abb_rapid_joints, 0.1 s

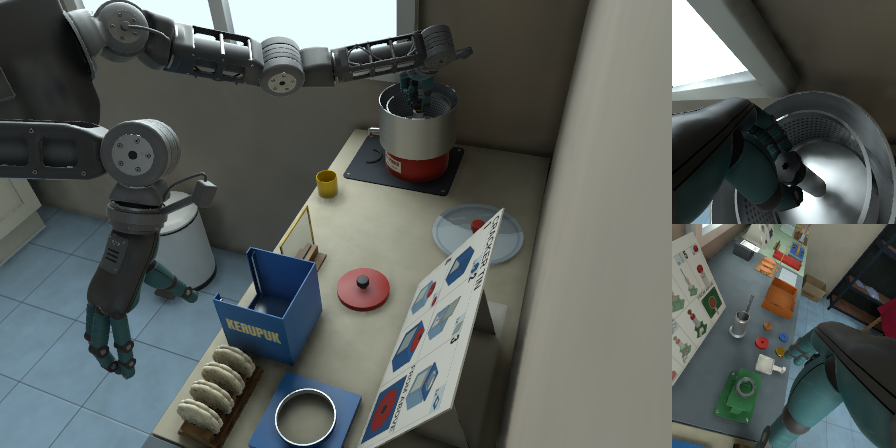R joints 109 -9 -113 52 -88 97 -54, 628 29 395, 5 11 -99, 35 -93 -8, 96, tips 15 -12 123, 21 106 124, 4 106 125, -13 107 122. L joints 26 56 35 37 -15 -103 101, 209 877 202, 0 1 -100, 97 -24 0, 43, tips 15 -18 124, 24 -76 126, 6 -76 125, -10 -40 66. Torso joints 424. Camera 1111 -12 920, -62 41 -67, 60 79 -7
T_ROB_R: MoveAbsJ [108.7,-8.9,-113.3,51.7,-88.0,97.3,-53.9], vmax, fine, tool0;
T_ROB_R: g_MoveTo 96.0;
T_ROB_R: Set_thumb [14.9,-12.0,123.1];
T_ROB_R: Set_index [21.1,105.6,124.2];
T_ROB_R: Set_middle [3.9,106.3,125.3];
T_ROB_R: Set_ring [-12.6,106.7,121.6];
T_ROB_L: MoveAbsJ [25.9,56.3,34.8,37.0,-14.9,-103.1,101.4], vmax, fine, tool0;
T_ROB_L: g_MoveTo 42.6;
T_ROB_L: Set_thumb [14.7,-18.1,124.2];
T_ROB_L: Set_index [23.8,-75.7,125.6];
T_ROB_L: Set_middle [6.1,-75.6,125.3];
T_ROB_L: Set_ring [-9.8,-40.1,65.6];
Set_torso [424.1];

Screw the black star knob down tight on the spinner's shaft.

T_ROB_L: MoveAbsJ [25.7,56.2,34.9,37.1,-14.9,-103.1,101.3], vmax, fine, tool0;
T_ROB_L: g_MoveTo 35.3;
T_ROB_L: Set_thumb [14.7,-23.1,124.3];
T_ROB_L: Set_index [23.8,-69.7,125.6];
T_ROB_L: Set_middle [6.1,-70.6,125.3];
T_ROB_L: Set_ring [-9.8,-40.2,65.2];
